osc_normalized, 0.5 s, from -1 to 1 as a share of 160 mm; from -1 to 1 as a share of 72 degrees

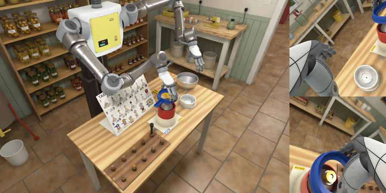R 577 98 230, 0 -1 -100, 94 -34 0, 104, tips 8 -15 130, 25 113 134, 7 115 134, -11 112 131. L 545 411 281, 0 -1 -100, -91 42 0, 104, tips 7 22 127, 25 -124 127, 7 -125 128, -12 -125 124. Base. Camera 1124 -687 971, -54 56 -63, 72 69 -1

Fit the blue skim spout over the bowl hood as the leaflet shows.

[-0.003, 0.001, -0.029, 0.004, -0.003, -0.018, -0.90, 0.000, -0.002, -0.001, 0.000, 0.000, 0.000, 0.000, 0.000, 0.000, 0.000, 0.000, 0.000, 0.000, -0.003, 0.002, 0.000, 0.000, 0.000, -1.00, 0.000, 0.000, 0.000, 0.000, 0.000, 0.000, 0.000, 0.000, 0.000, 0.000, 0.000, 0.000, 0.000, 0.000, 0.000]
